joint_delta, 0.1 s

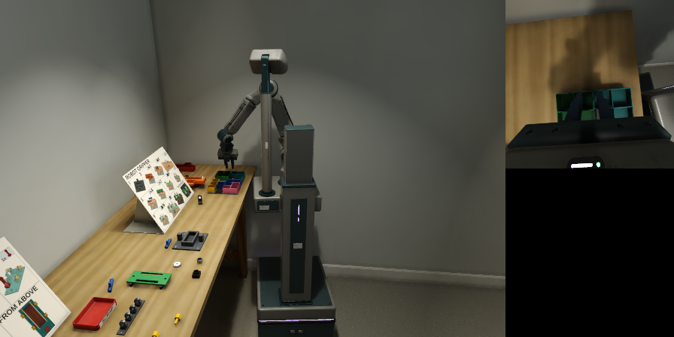R joints -43 20 43 128 -49 50 -50, 202 360 73, 38 -5 -92, -15 -99 -1, 26. Torso joints 479. Base. Camera -1685 216 771, 93 0 -35, -1 -100 -2

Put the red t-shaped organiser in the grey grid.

R456561479396470577499500 B500500500
